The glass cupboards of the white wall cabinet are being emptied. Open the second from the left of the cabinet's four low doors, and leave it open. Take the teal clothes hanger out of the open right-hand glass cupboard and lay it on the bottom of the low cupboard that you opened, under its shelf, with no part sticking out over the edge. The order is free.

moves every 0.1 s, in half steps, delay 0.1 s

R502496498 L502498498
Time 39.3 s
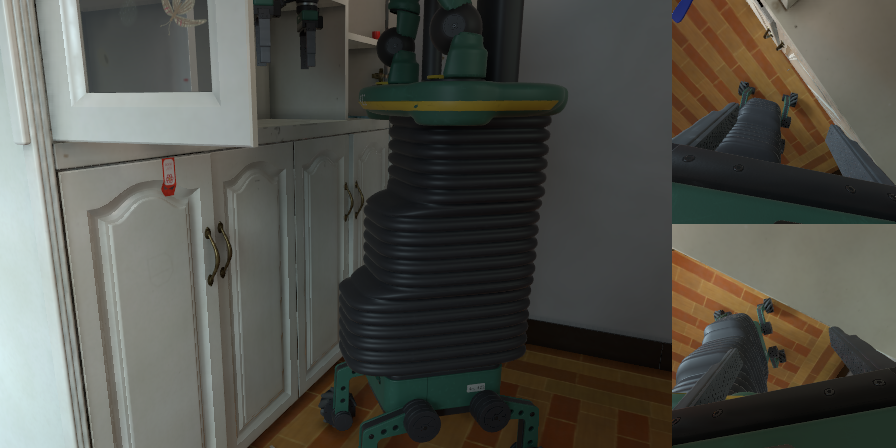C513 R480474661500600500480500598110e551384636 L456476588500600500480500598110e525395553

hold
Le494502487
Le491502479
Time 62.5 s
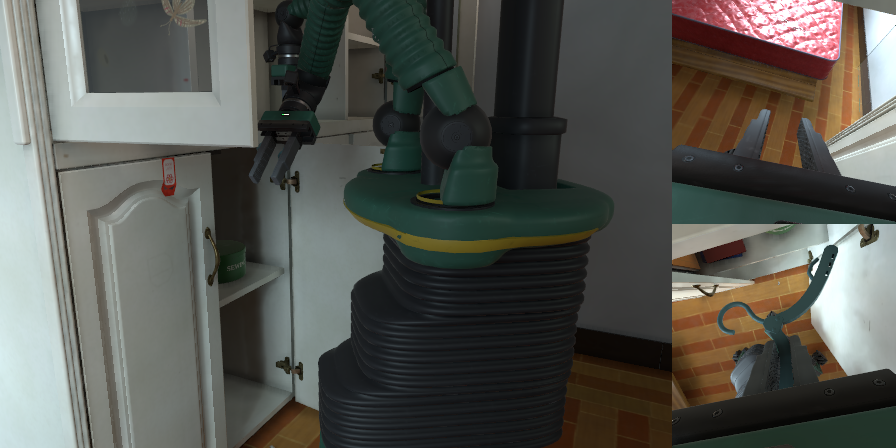C513 R473517590500600500548500588017e540433553 L467535487469570435410500543037e509444469

R502538498e500542500 L502540498e500542500
R502536498e500542500 L502536498e502542500
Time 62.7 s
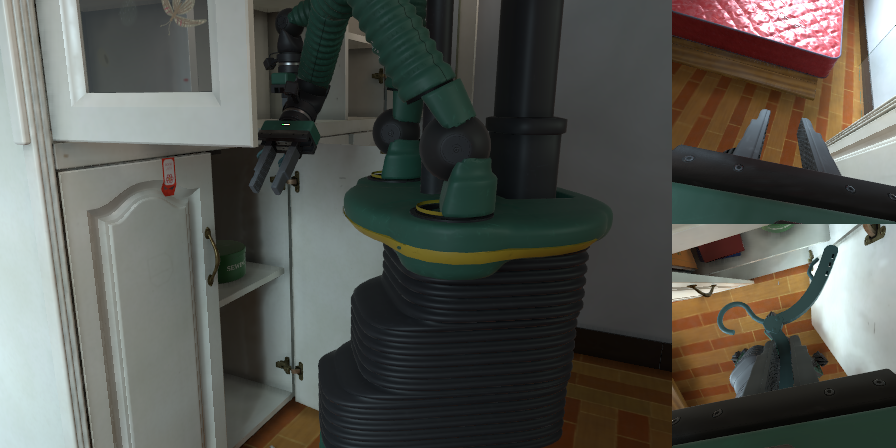C513 R473522590500600500548500588017e540437553 L467539487469570435410500543037e509448469

R502538498e500542500 L502538498e500542500
R502536498e500542500 L502538498e500542500
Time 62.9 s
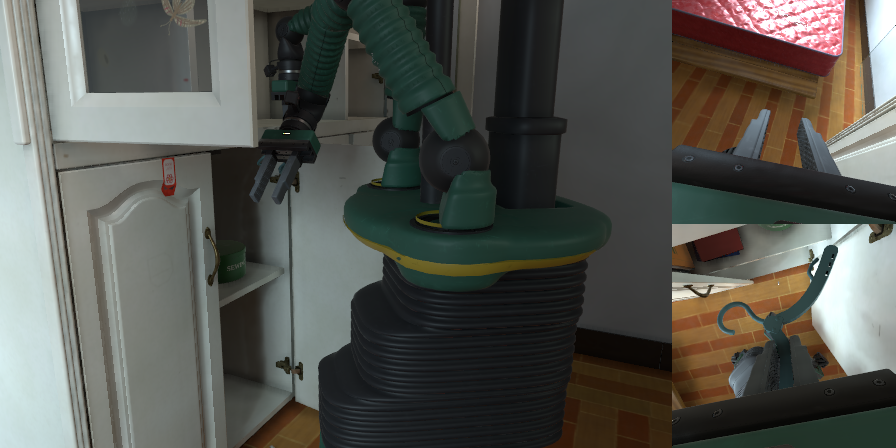C513 R473526590500600500548500588017e540442553 L467544487469570435410500543037e509453469

R502540498e500542500 L502540498e498542500
R502538498e500542500 L502538498e500542500
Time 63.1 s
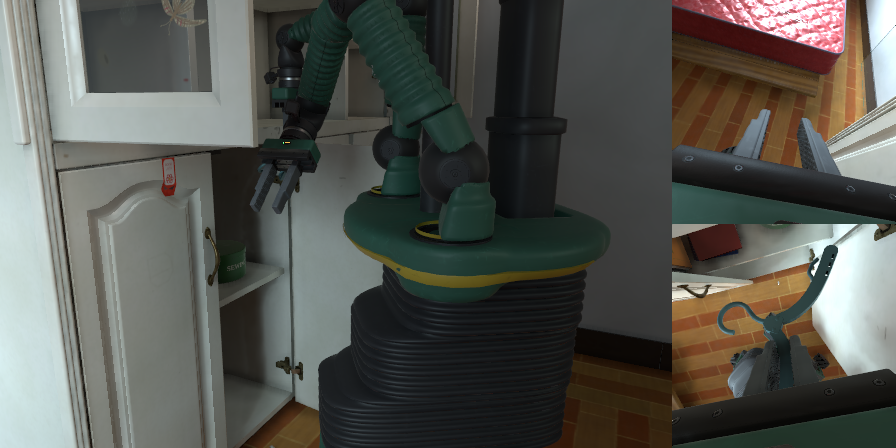C513 R473530590500600500548500588017e540447553 L467548487469570435410500543037e509457469

R502536498e500542500 L502538498e500542500
R502538498e498542500 L500540500e500542502
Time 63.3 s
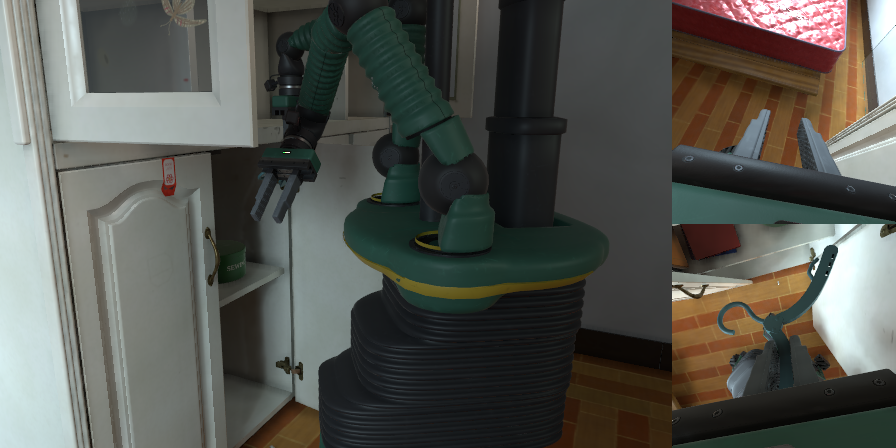C513 R473536590500600500548500588017e540453553 L467554487469570435410500543037e509464469

R502540498e498542500 L500540500e500542502
R502538498e500542500 L502538498e500542500
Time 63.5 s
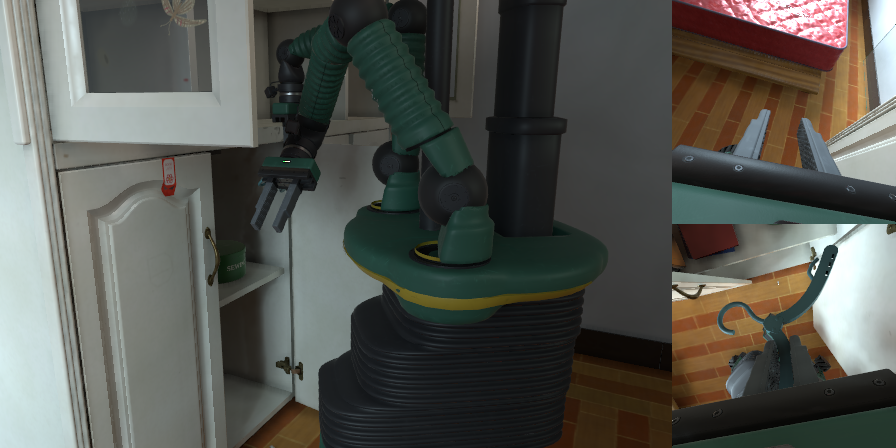C513 R473541590500600500548500588017e540458553 L467558487469570435410500543037e509469469

R502536498e500542500 L502538498e500542498
R502540498e500542502 L502542498e498544500
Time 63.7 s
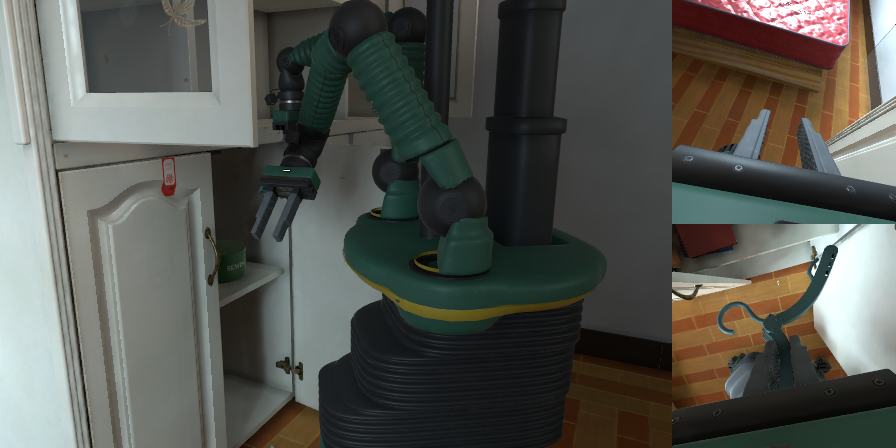C513 R473544590500600500548500588017e540460553 L467562487469570435410500543037e509471469

R500540498e498542502 L502540498e500542500
R500538498e498542500 L502538498e500542500
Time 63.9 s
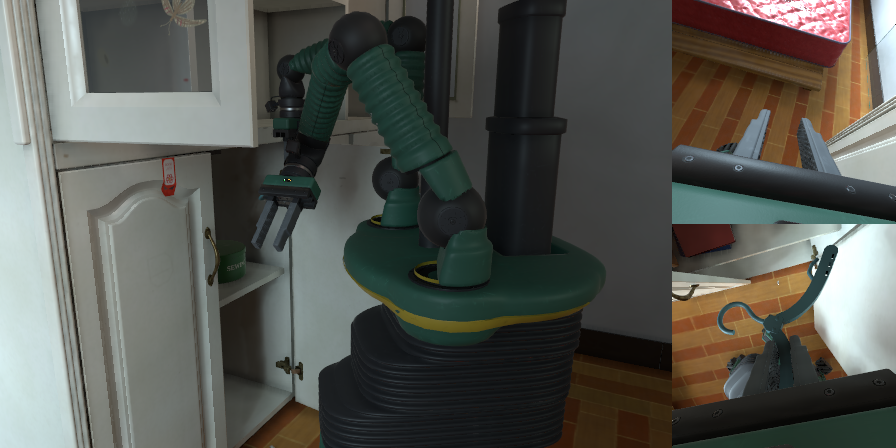C513 R473549589500600500548500588017e540465553 L467566487469570435410500543037e509475469

R502536498e500542500 L502536498e500542500
R502538498e500542500 L502540498e500542500
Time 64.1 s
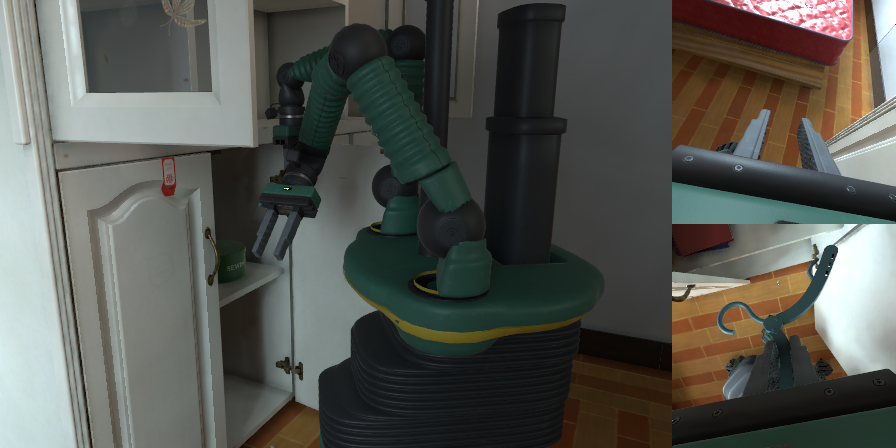C513 R473553589500600500548500588017e540469553 L467571487469570435410500543037e509480469

R502538500e500542500 L502540500e500542500
R502540500e500542500 L500540500e500542502
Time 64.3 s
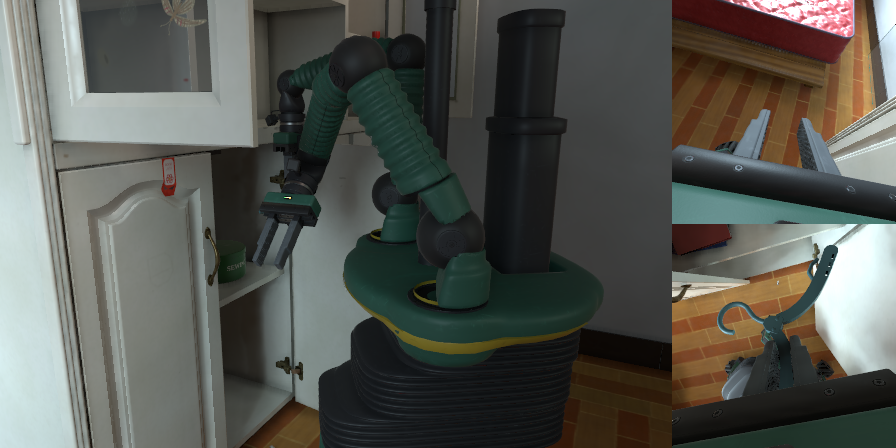C513 R473558589500600500548500588017e540474553 L467575487469570435410500543037e509484469

R502538498e500542500 L500538498e500542500
R502538498e500542500 L502538498e500542500
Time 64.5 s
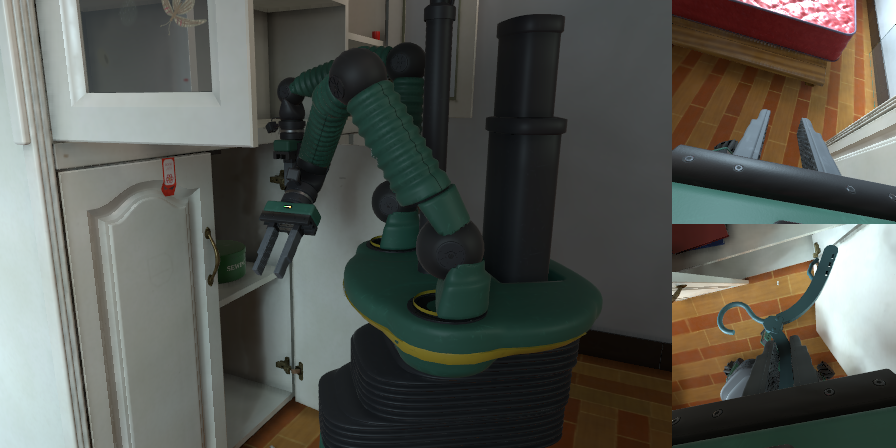C513 R473562590500600500548500588017e540478553 L467580487469570435410500543037e509489469

R502538498e500542500 L502540498e500542500
R502538498e500542500 L502540498e500542500
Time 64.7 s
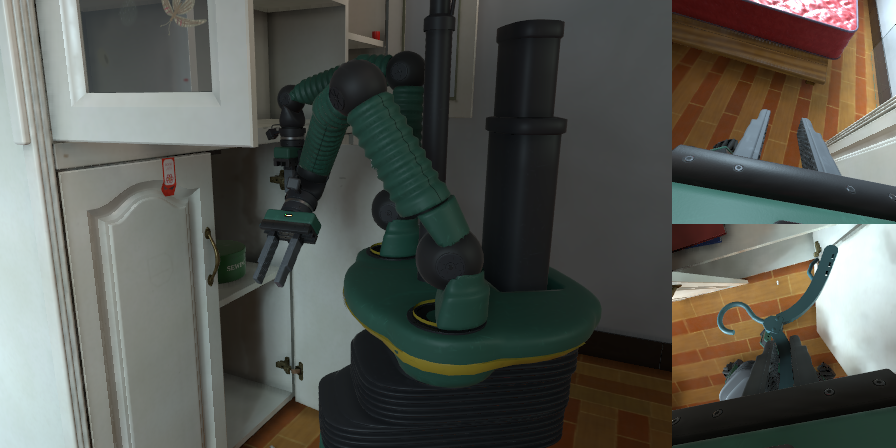C513 R473567590500600500548500588017e540483553 L467584487469570435410500543037e509493469

R502538498e500542500 L502538498e500542500
R502538498e498542500 L502538498e500542500
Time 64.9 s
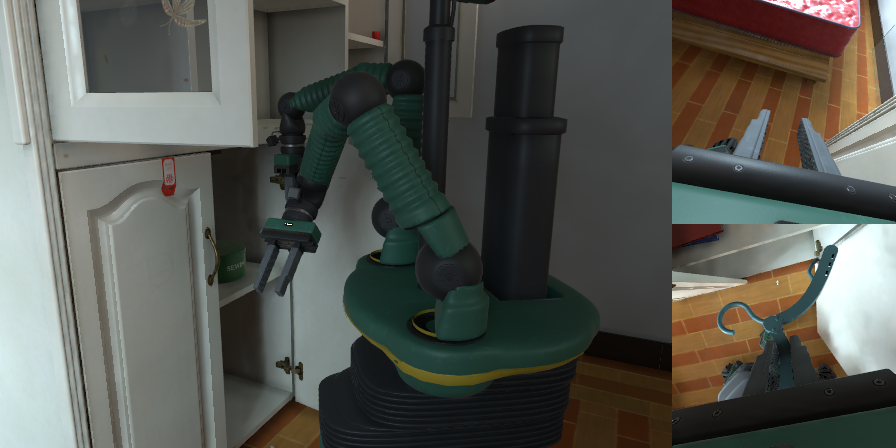C513 R473571589500600500548500588017e540487553 L467589487469570435410500543037e509498469

R500540498e498542500 L500540500e498542500
R500538500e498542502 L500540500e498542500
